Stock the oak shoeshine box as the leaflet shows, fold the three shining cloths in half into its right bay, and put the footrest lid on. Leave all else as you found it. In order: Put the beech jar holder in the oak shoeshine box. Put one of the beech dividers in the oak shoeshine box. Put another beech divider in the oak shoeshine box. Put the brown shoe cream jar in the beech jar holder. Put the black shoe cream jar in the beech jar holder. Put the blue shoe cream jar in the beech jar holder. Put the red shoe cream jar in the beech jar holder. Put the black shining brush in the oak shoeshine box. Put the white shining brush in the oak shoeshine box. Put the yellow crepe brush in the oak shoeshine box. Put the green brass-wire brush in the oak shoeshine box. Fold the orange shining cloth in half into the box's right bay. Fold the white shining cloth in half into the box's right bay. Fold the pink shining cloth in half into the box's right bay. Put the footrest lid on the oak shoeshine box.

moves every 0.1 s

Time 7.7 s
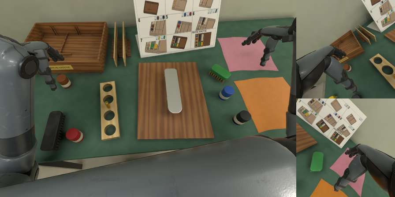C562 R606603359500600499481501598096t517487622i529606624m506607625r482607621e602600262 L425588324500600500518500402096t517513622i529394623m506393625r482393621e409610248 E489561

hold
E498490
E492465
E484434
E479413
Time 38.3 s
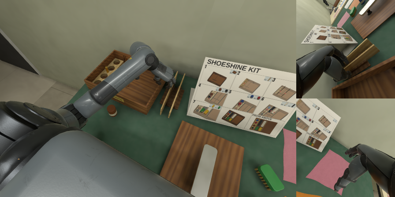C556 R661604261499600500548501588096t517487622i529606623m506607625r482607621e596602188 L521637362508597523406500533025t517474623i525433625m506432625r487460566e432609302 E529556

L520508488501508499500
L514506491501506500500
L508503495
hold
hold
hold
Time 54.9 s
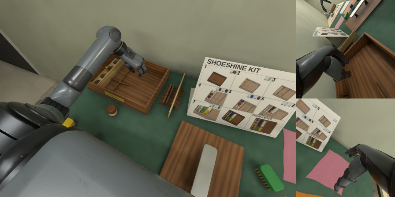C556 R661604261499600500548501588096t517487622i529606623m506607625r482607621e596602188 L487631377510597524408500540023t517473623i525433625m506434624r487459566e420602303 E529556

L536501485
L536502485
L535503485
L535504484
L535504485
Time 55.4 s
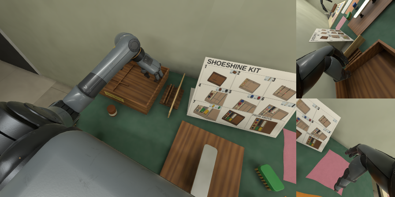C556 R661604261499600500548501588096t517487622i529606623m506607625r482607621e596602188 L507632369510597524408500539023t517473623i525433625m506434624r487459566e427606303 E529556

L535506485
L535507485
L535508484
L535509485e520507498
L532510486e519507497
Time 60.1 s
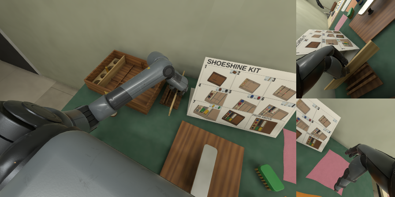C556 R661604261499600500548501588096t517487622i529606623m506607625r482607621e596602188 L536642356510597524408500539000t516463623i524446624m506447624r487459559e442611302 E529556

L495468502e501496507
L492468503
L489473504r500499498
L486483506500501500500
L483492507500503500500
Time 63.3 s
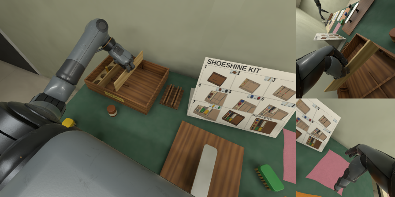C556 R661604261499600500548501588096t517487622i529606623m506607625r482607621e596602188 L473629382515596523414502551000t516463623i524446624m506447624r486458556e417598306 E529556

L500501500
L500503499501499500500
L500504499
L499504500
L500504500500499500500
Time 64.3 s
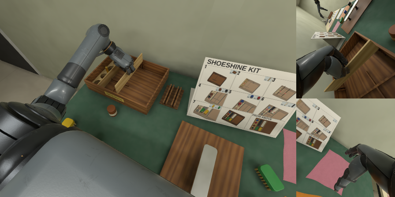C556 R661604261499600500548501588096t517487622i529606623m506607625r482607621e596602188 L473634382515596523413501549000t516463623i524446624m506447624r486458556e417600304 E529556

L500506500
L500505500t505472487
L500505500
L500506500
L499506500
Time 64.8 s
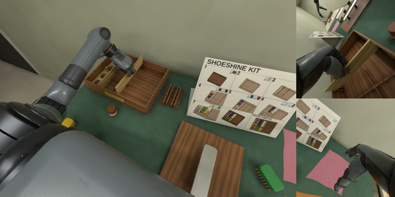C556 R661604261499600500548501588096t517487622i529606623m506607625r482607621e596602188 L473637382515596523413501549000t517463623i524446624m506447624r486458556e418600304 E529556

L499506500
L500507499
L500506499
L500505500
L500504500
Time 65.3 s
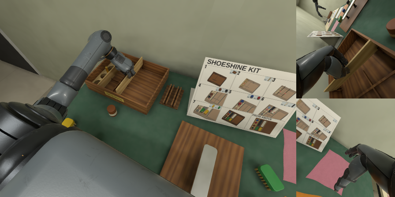C556 R661604261499600500548501588096t517487622i529606623m506607625r482607621e596602188 L473641382515596523413501549000t517463623i524446624m506447624r486458556e418601303 E529556

L500503500
hold
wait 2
L500501500
L500502500
L500503500
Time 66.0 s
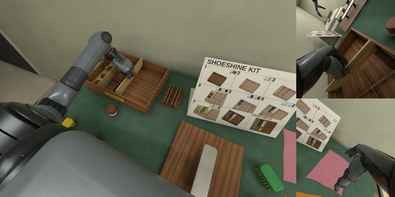C556 R661604261499600500548501588096t517487622i529606623m506607625r482607621e596602188 L473642382515596523413501549000t517463623i524446624m506447624r486458556e418601303 E529556

L500504500
L500506500
L500506500501500501500
L500506500
L500506499
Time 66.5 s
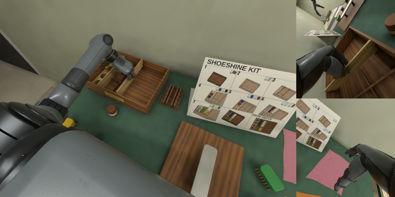C556 R661604261499600500548501588096t517487622i529606623m506607625r482607621e596602188 L473645382514596524413500550000t517463623i524446624m506447624r486458556e419602302 E529556

L500506500
L500506500
L500506500
L500507500
L500506500
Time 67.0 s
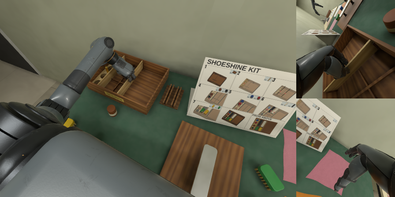C556 R661604261499600500548501588096t517487622i529606623m506607625r482607621e596602188 L473649382514596524413500550000t517463623i524446624m506447624r486458556e419603302 E529556

L500504500
L500503500
L500503500
hold
hold
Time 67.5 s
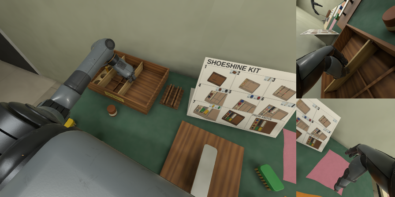C556 R661604261499600500548501588096t517487622i529606623m506607625r482607621e596602188 L473650382514596524413500550000t517463623i524446624m506447624r486458556e420603302 E529556

hold
Lt502485495i499508497m500508496
Lt499500500i500501500m500501500
Lt500501500i500499500m500499500
L500502500t500501500i500498500m500498500
Lt500501500i500498500m500498500
Lt500502500i500497500m500497500
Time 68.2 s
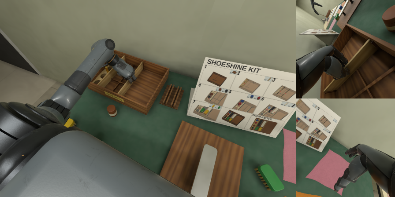C556 R661604261499600500548501588096t517487622i529606623m506607625r482607621e596602188 L473650382514596524413500549005t516466623i524443624m506444625r486458556e420603302 E529556

Lt501509500i501491500m500489500r500501504
Li501491500r500502506
Lt500505500r500502508
hold
Lr500500504
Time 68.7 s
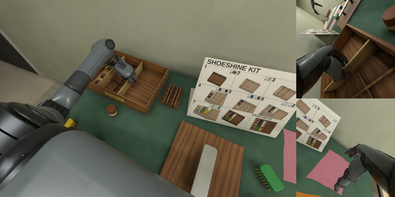C556 R661604261499600500548501588096t517487622i529606623m506607625r482607621e596602188 L473650382514596524413500549023t517473623i525434624m506433625r487460564e420603302 E529556

hold
Lr500500502
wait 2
L500492499
L500483499
L499474498
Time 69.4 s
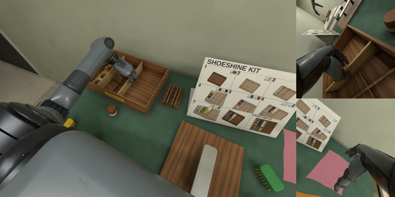C556 R661604261499600500548501588096t517487622i529606623m506607625r482607621e596602188 L473647382514596524413500549023t517473623i525434624m506433625r487460567e419602302 E529556

L499470497t500503500i500496500m500497500
L499476496499496500500t500509500i501491500m500491500
L498484495498492500500t500514500i501486500m500486500
L498491494497488500500t500517500i502483500m500483500
L497493493497485500500t500517500i502483500m500483500
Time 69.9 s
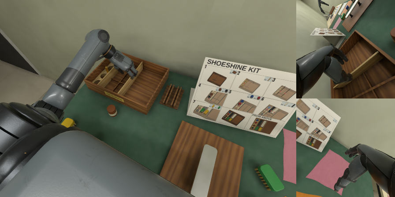C556 R661604261499600500548501588096t517487622i529606623m506607625r482607621e596602188 L472636379511597524408501540049t517486623i527420624m506420625r487460567e416602300 E529556

L497494492497484500500
L497494491498484499500
L496496490498484499500e497509480
L495496489498484500500
L495496488497484500500
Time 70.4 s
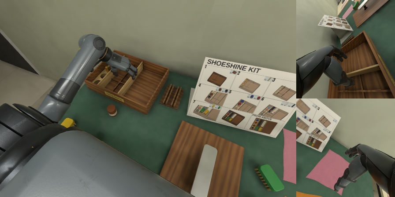C556 R661604261499600500548501588096t517487622i529606623m506607625r482607621e596602188 L470633374505598521401503510072t516498623i528409624m506408625r487460567e413606290 E529556

L495497487497484500500
L494498487497484500500
L494498487498484500500
L494497487498484500500
L494498487497484499500
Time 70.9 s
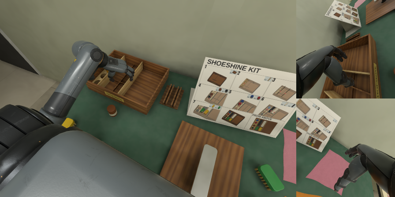C556 R661604261499600500548501588096t517487622i529606623m506607625r482607621e596602188 L467632367499599517402503480072t516498623i528409624m506408625r487460567e411608279 E529556

L494498486497484500500
L494499486498484500500
L494499487498484500500
L494500487497484500500
L494500487497484500500
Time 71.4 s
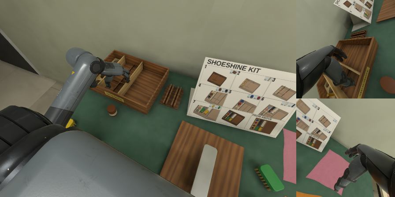C556 R661604261499600500548501588096t517487622i529606623m506607625r482607621e596602188 L463631360495599511413501451072t516498623i528409624m506408625r487460567e412611267 E529556

L494500488498486500500
L497500493499491500500e490494492
L500500498e474482502
Le467473507
L500500501e467470508
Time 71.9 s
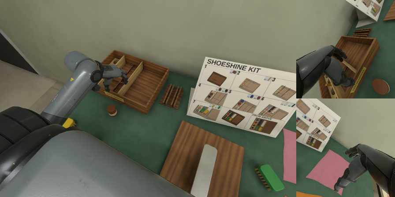C556 R661604261499600500548501588096t517487622i529606623m506607625r482607621e596602188 L462631357494599508420500439072t516498623i528409624m506408625r487460567e404605264 E529556

L500500500e469468509
Le472467510
L501499500e475465511
L502500500500501499500e477464512
Li500501500m500501500e480463512
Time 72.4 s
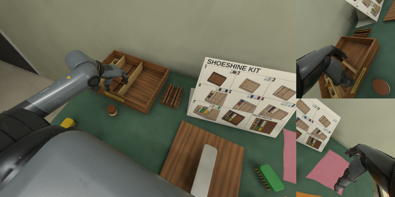C556 R661604261499600500548501588096t517487622i529606623m506607625r482607621e596602188 L462631357494599508420500440072t516498623i528409624m506408625r487460567e389586270 E529556

L499500497500496499500t500505500i500495500m500495500e488476503
L496500492499489499500t500511500i501490501m500490500e496495489
L494500488499485498500t501514499i501488500m500485500
L494500487499484498500
L494501488500483498500i500495499
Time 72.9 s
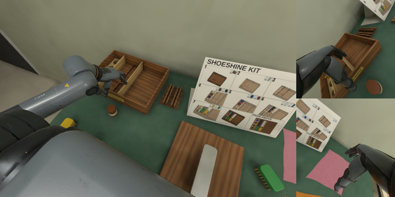C556 R661604261499600500548501588096t517487622i529606623m506607625r482607621e596602188 L460631352495600506433501425096t517511623i529397624m506395625r487460567e387583265 E529556

L494503489499483498500
L494503488499484498500
L494503488499484499500
L494504488499484499500
L494504488499484499500e491485494
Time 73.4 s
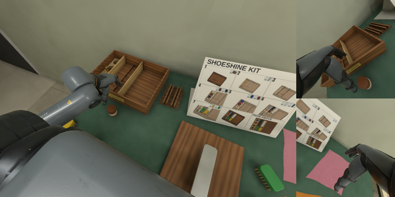C556 R661604261499600500548501588096t517487622i529606623m506607625r482607621e596602188 L457633346497600503459501409096t517512622i529395624m506393625r487460567e392590253 E529556

L494503489500485499500e467441519
L496504490499487498500e462416538
L498505490499488497500e477420543
L498505490499488497500e492433541
L498505490499488498500e500445537
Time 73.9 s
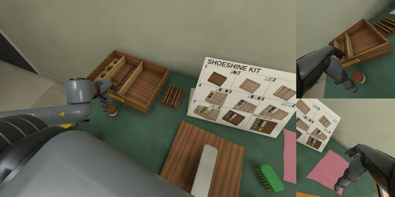C556 R661604261499600500548501588096t517487622i529606623m506607625r482607621e596602188 L454635340499600501484501401096t517512622i529395624m506393625r487460567e379555269 E529556

L498504491499490498500e505459530
L498503494499492499500e505473522
Le504486513
hold
L500500500
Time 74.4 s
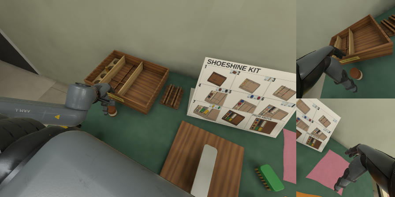C556 R661604261499600500548501588096t517487622i529606623m506607625r482607621e596602188 L453636338500600500495500400096t517512622i529395624m506393625r487460567e381542279 E529556

hold
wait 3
Lm500510501
Li500499500m500536491
Lm500555470
Lm500549456
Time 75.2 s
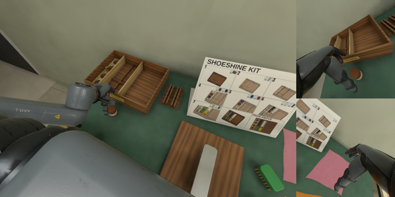C556 R661604261499600500548501588096t517487622i529606623m506607625r482607621e596602188 L453636338500600500495500400083t517513622i529395624m506430615r487460567e381542279 E529556

Lm500526464
Lm500508482
Lm500502493
Lm500501494
L500501500t499496501i499509501
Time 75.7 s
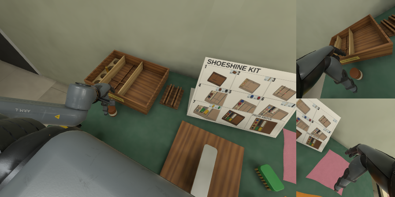C556 R661604261499600500548501588096t517487622i529606623m506607625r482607621e596602188 L453636338500600500495500400071t517513622i529395624m506456577r487460567e381542279 E529556

L499502499500502500500t500491501i499514501
L498504499500504500500t500490502i499515501e496505491
L497506499500506500500t500489500i499510500e498510489
L497508499500507500500t500489500e497508490
L497510500500508500500t500494500i500505500e497511489
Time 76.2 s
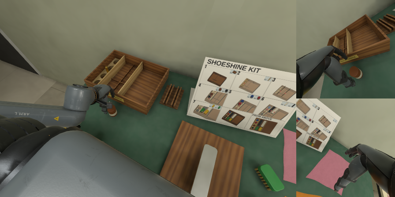C556 R661604261499600500548501588096t517487622i529606623m506607625r482607621e596602188 L452638337500600500487500401047t517498624i527413625m506457575r487460567e380545276 E529556

L498512500500509500500t500499500i500501500e497512490
L498512500500510500500t500498500e499506495
L499513499500509500500e500503501
L499514499500506500500e500505503
L500513500500503499500e501507503
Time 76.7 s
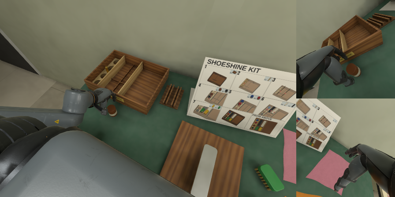C556 R661604261499600500548501588096t517487622i529606623m506607625r482607621e596602188 L451645337500600500471500404042t517494624i527414625m506457575r487460567e379549274 E529556

L500513501500501499500
L499512500
L499509500
L500506500
hold
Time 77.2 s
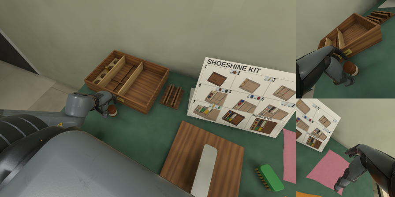C556 R661604261499600500548501588096t517487622i529606623m506607625r482607621e596602188 L451651337501600500470500404042t517494624i527414625m506457575r487460567e380553274 E529556

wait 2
Li500502500
Lt499496500i499505500
hold
Li500505500
Lt500497500i499505500
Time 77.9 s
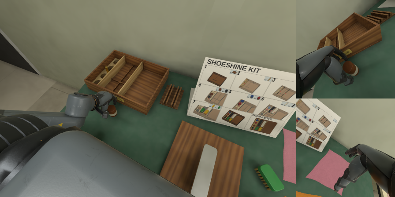C556 R661604261499600500548501588096t517487622i529606623m506607625r482607621e596602188 L451651337501600500471500404036t516491624i527419625m506457575r487460567e380553274 E529556

Li499505500
Lt500497500i499505500
Lt500497500i499505500
Lt500496500i499505500
Lt500496500i500499500
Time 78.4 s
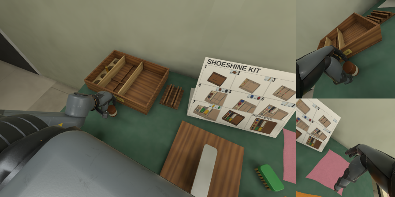C556 R661604261499600500548501588096t517487622i529606623m506607625r482607621e596602188 L451651337501600500471500404029t517487624i526426625m506457575r487460567e380553274 E529556

Lt500496500i500498500
Lt500496500
Lt500496500
Lt500495500
Lt500496500
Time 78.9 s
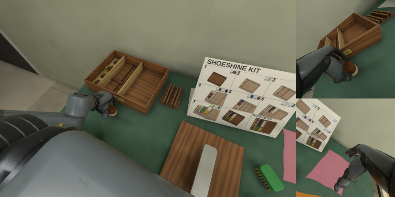C556 R661604261499600500548501588096t517487622i529606623m506607625r482607621e596602188 L451651337501600500471500404024t517481624i526424625m506457575r487460567e380553274 E529556

Lt500496500
Lt500496500
Lt500499500i500502500
Lt500493499i499509499m500500499r500500499
Lt501487497i499516497m500500497r500500497
Lt502482495i499519495
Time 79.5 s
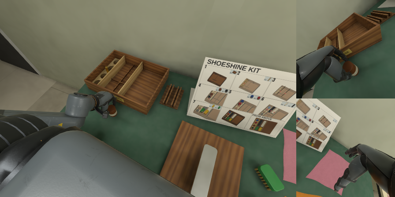C556 R661604261499600500548501588096t517487622i529606623m506607625r482607621e596602188 L451651337501600500471500404019t516477624i526426625m506457573r487460566e380553274 E529556

Li499517496m500500497r500500497
Lt503481495i499519495m500500497r500500497
Lm500500497r500500497
Lm500500497r500500497
Lm500500497r500500497
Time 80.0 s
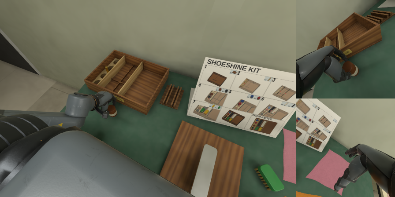C556 R661604261499600500548501588096t517487622i529606623m506607625r482607621e596602188 L451651337501600500471500404018t515477623i526427625m506456569r487460561e380553274 E529556

L499495500
L499489501m500500497r500499498
L498483502
L498477503
L496472504t505481496m500499498r500499499e498487484
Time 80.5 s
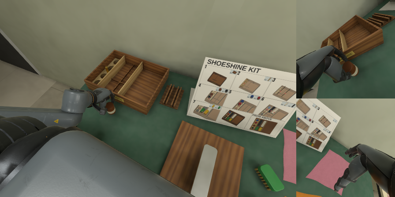C556 R661604261499600500548501588096t517487622i529606623m506607625r482607621e596602188 L450644338501600500471500404018t515477623i526427625m506456565r487459558e379547273 E529556

Re500499500 L495469506e496503471
L492468510e496512469
L491468513e499513476
L492475517e500511488
L492483521500498501500e500510499
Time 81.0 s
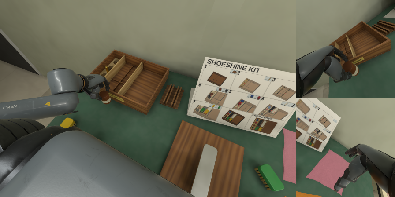C556 R661604261499600500548500588096t517487622i529606623m506607625r482607621e596602188 L447628344501600500471500404019t516477624i526427625m506455563r487458557e378551261 E529556

L491490525500496501500e501516506
L492493528501495501500e502522509
L492495531501495500500e504524514
L492495533500495500500e504515521
L492496535500495500500e503504525
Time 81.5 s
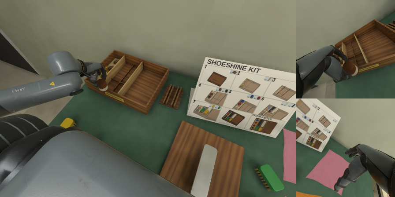C556 R661604261499600500548501588096t517487622i529606623m506607625r482607621e596602188 L442625359500600500479500402019t516477624i526427625m506455563r487458557e379560267 E529556

L493496536500494500500e504498529
L493497535501494500500e504497526
L492498533501494501500
L491500531501494500500
L490502531501493500500
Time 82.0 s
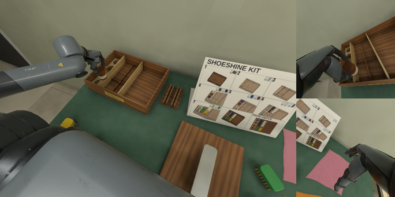C556 R661604261499600500548501588096t517487622i529606623m506607625r482607621e596602188 L438624378500600500489500401019t516477624i526427625m506455563r487458557e382559281 E529556

L490504531500492500500
L490505530500492500500
L490506528501493500500
L491507525501494500500
L493506520501495500500
